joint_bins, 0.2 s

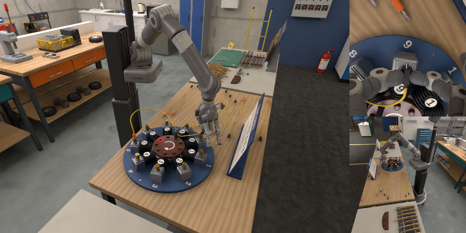R joints 51 48 13 88 -28 53 11, 520 -406 961, 0 1 -100, 54 -84 -1, 7, tips 0 -18 158, 30 95 176, 0 13 160, -30 95 176. Torso joints 870. Base. Camera 525 -1292 1644, -16 82 -56, 98 18 0

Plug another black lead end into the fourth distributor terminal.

128 129 128 127 128 128 128 0 128 128 128 128 128 128 128 128 128 128 128 128 128 128 128 128
